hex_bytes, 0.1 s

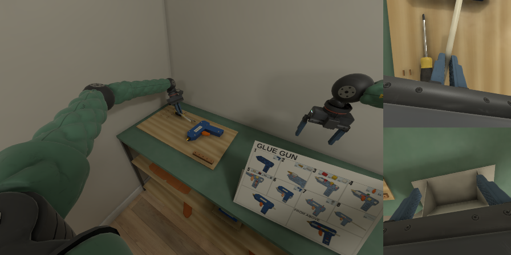R 494 404 411, 0 100 -1, 89 0 -45, 103. L -89 598 874, 33 86 -38, -77 0 -64, 10. Base. Head 20 40. Camera 1479, 0 65 76, 100 0 0

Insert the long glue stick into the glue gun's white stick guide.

8126DF85F7EF7FC82410574A8C17AA7D27F282CFFF800800800800800
